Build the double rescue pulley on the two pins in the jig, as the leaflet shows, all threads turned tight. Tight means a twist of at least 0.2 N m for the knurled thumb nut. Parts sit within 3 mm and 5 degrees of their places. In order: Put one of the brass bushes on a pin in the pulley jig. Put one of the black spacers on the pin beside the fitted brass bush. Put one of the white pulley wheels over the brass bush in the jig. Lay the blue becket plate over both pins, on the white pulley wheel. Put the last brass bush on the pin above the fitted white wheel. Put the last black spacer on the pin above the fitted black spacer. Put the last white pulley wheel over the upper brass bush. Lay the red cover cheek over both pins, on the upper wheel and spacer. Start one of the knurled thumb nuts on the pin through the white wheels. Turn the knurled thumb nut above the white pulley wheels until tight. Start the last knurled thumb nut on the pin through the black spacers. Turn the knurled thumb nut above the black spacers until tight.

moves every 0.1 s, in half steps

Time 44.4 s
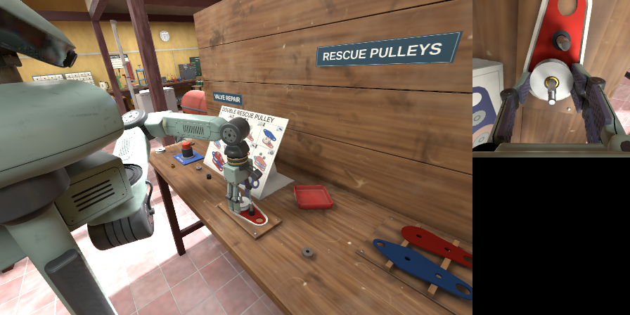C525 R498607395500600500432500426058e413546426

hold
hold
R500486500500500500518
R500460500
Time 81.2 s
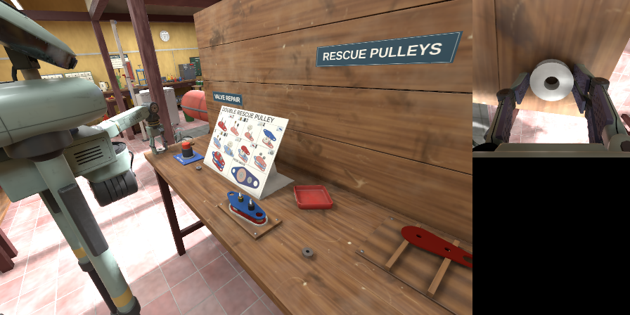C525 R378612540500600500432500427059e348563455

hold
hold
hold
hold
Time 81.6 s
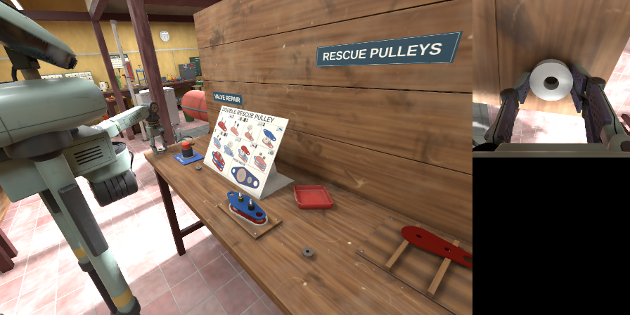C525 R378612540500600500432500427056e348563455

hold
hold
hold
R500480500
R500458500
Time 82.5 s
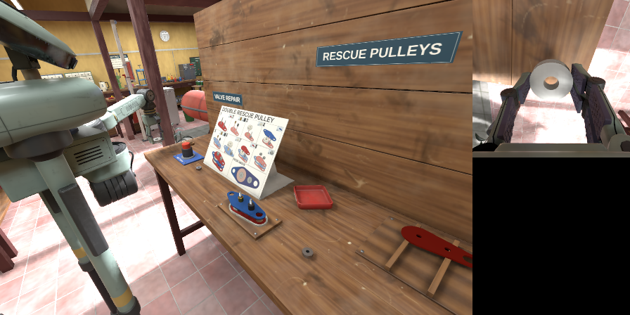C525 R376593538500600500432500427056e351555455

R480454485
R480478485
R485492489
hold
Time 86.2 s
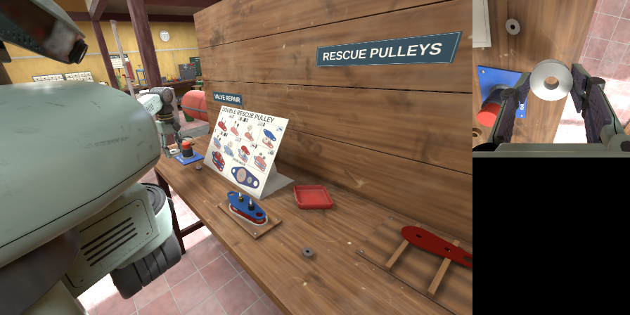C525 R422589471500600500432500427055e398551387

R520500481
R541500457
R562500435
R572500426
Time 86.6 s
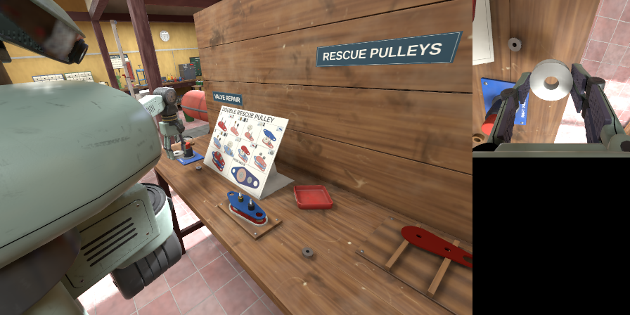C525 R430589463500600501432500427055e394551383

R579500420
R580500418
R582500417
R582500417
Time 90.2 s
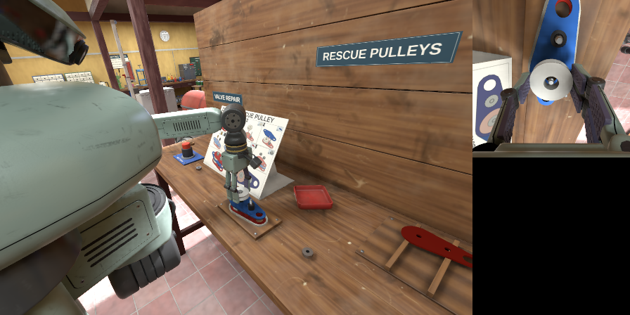C525 R497597394500600500432500427055e408545391

hold
hold
R500502500498500499500
R500504500495500497500
R500506500
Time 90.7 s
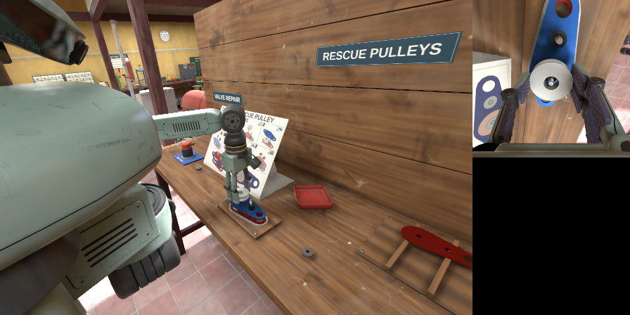C525 R497598394501600499432500427055e407546391

R500506500
R500508500
R500508500
R500510500
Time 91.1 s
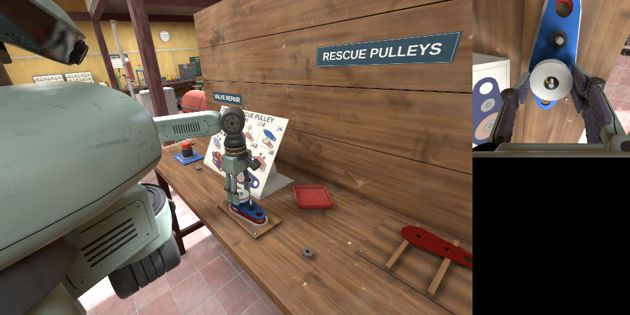C525 R497599394501600498432499427055e407547391

R500512500
R500512500
R500510498
R500510498502500501500
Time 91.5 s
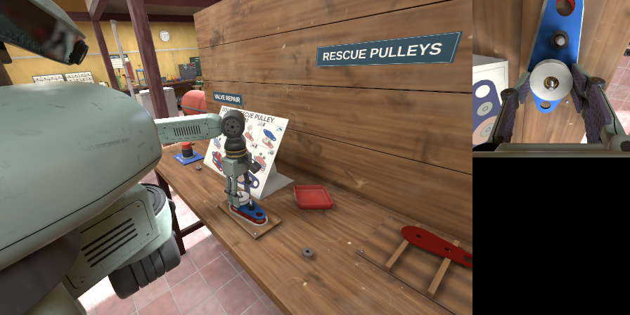C525 R497602394501600498432500427055e407548392

R500510500505500503500
R500504502
R500502502
R500500502
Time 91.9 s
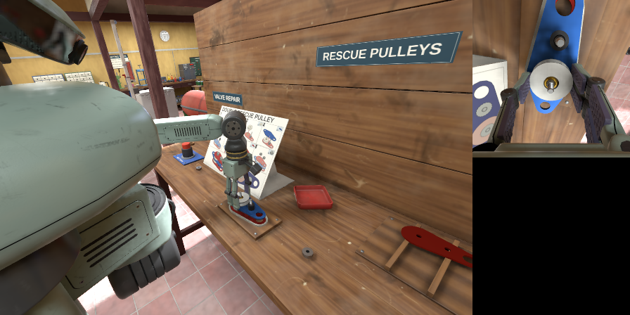C525 R497602394500600500432500427055e407547392

hold
hold
hold
R500500500500500500512
hold
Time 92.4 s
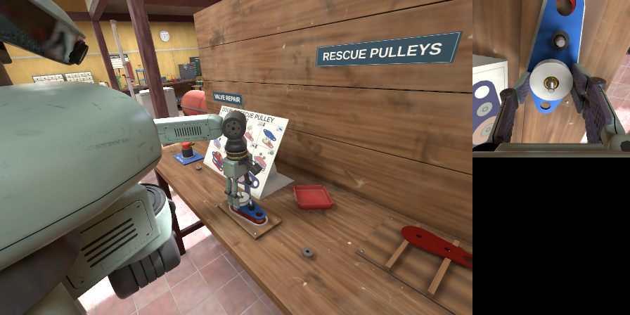C525 R497602394500600500432500427059e407547392

hold
hold
hold
hold
R500486500500500500518
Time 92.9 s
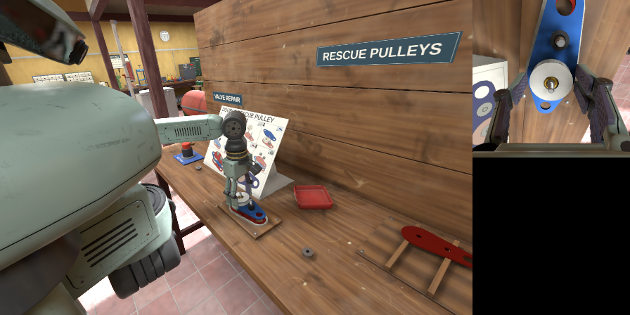C525 R497602394500600500432500427068e407547392

R500460500
R513438495
R535432485
R564448476
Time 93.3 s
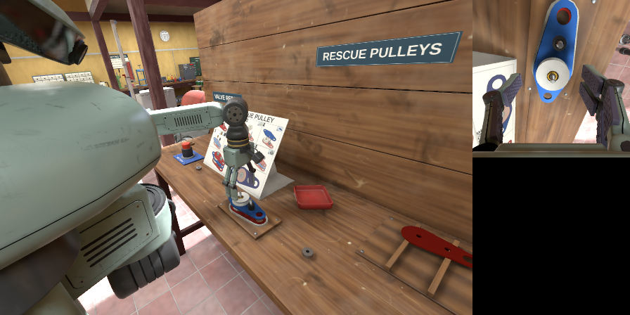C525 R501591393500600500432500427086e411541392

R588474465e593490542
R599494460e606502545
R603500459e609490532
R601500460e610498526
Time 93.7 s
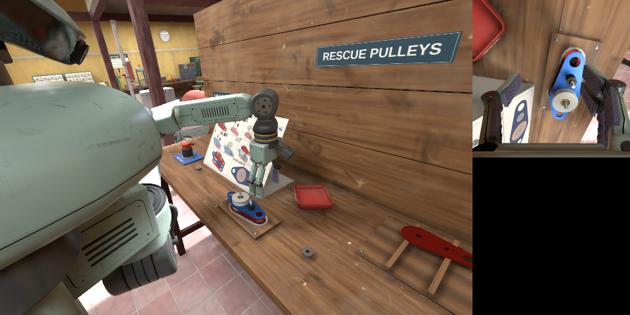C525 R521588385499600500432499427086e433539399

R605498459e618512526
R603502459e615508514
R603502459
R601500460
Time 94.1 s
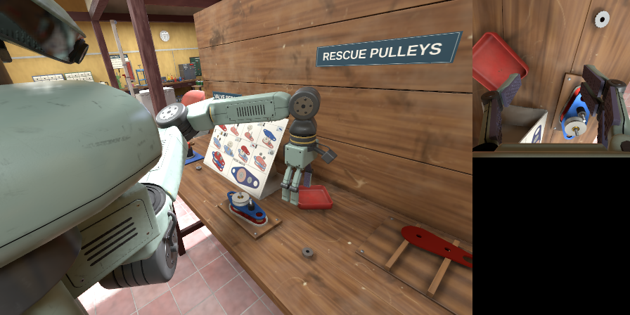C525 R543588376499600500432499427086e458539402

R603500459
R603500459
R603500459
R603500459
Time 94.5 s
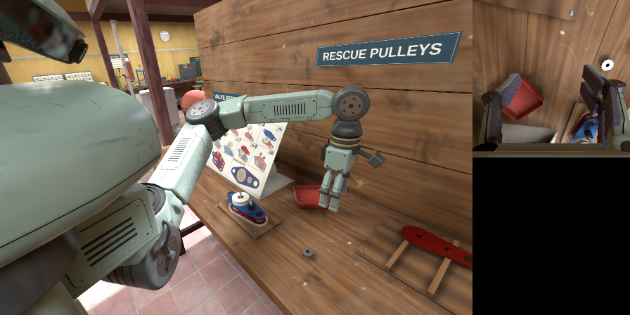C525 R565587367499600500432499427086e481538397

R604500461
R604500461
R605502459
R603502459
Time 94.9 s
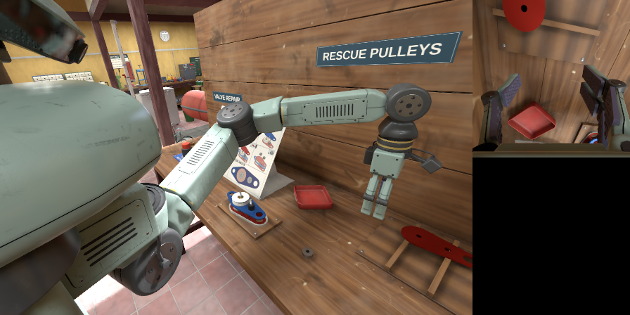C525 R587587358499600500432499427086e503540386

R602504462
R598514463
R589532467
R566546477
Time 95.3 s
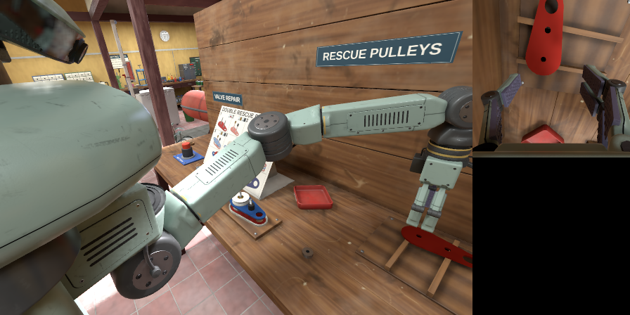C525 R607591349499600499432499427086e522545370

R536550489
R514538499
R503518503
hold
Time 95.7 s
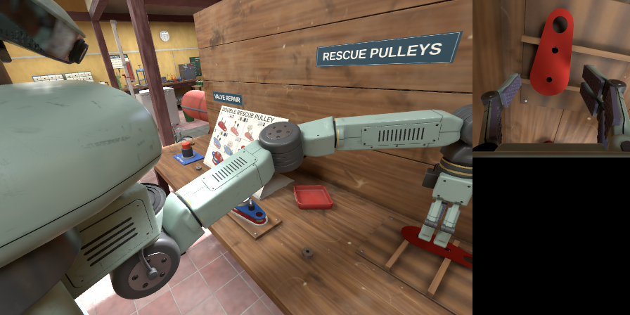C525 R612598347499600500432500427086e525549367

R500500502
hold
R501508504
R500522506
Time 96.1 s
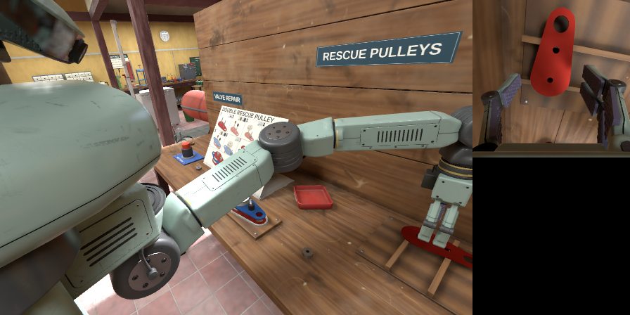C525 R612600348500600500432500427086e525549367

R500534506
R500540502
R500538500502500500495
R500530500
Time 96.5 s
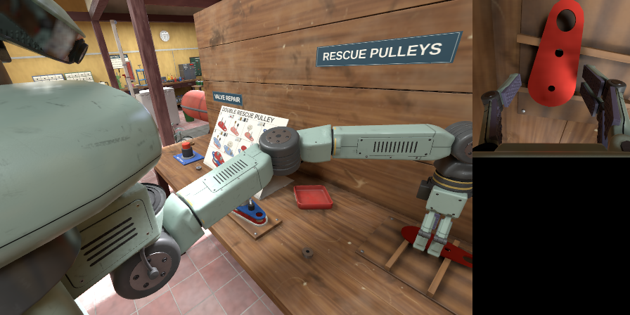C525 R613608349500600501432500427084e525552369

R500516500
R500506500
hold
R500500500498500500481
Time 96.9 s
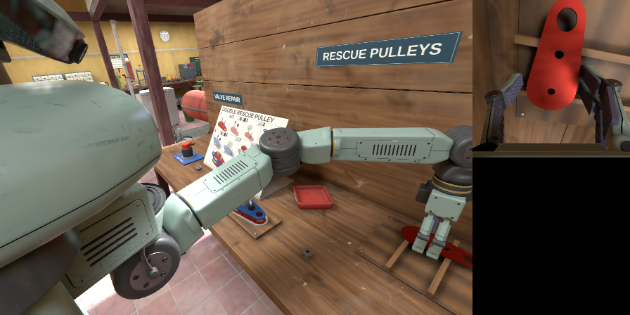C525 R612609349500600501432500427080e525553370

hold
hold
hold
hold
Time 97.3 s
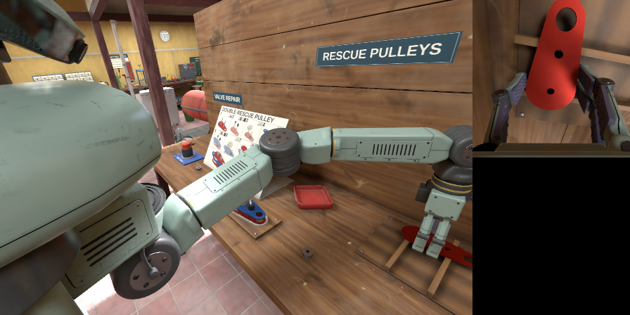C525 R612609349500600500432500427070e525554370

hold
hold
hold
R500474500
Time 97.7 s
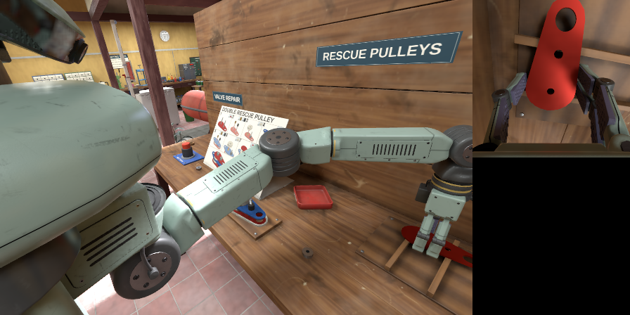C525 R612609349500600500432500427070e525554370

R496446501
R482422502
R463418507
R434440515
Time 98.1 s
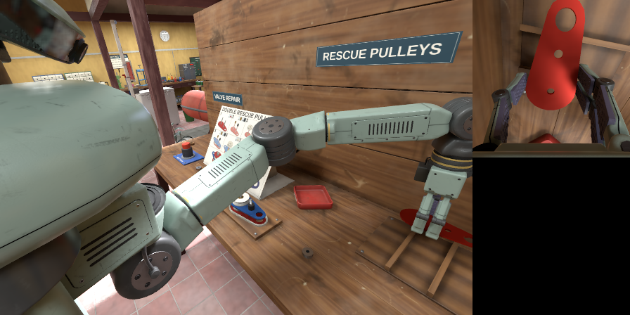C525 R607593350500600500432500427070e522546371

R410470521500500500500
R397490524
R395498525
R394500523
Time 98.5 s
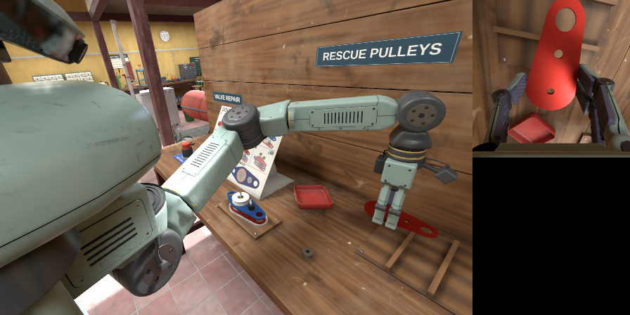C525 R586591355501600501432501427070e504541385

R392502523e411502557
R394500523e415518555
R395502525e413516547
R395502526e407508540
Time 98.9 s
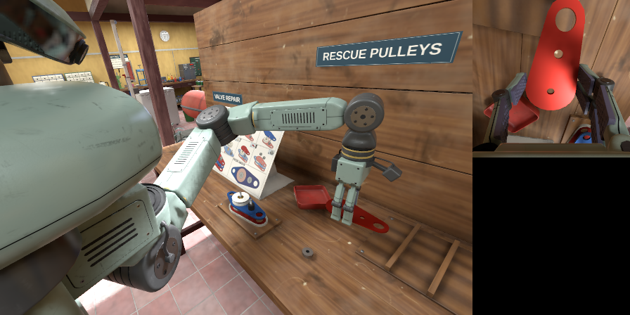C525 R563591360501600501432501427070e485542397

R394500529
R398500530
R397502534
R400500538
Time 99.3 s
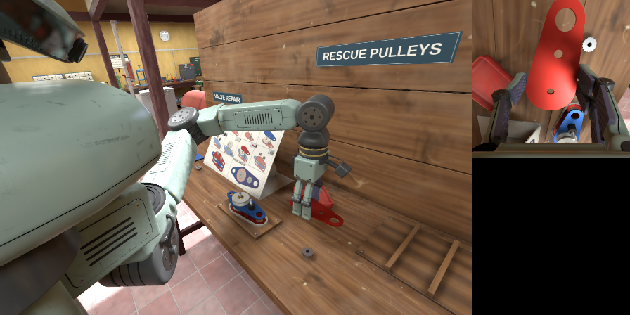C525 R541591367501600501432501427070e463543403

R401500540
R402500545e387506495
R404500551e386510490
R407500557
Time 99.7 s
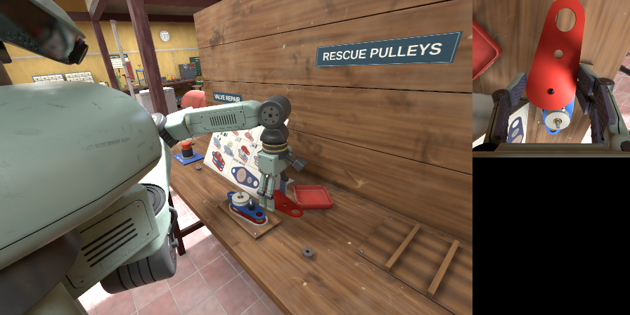C525 R523591375501600501432501427070e438546403

R414502559
R417504562e403520475
R424506558e414508468
R439512544e428496467
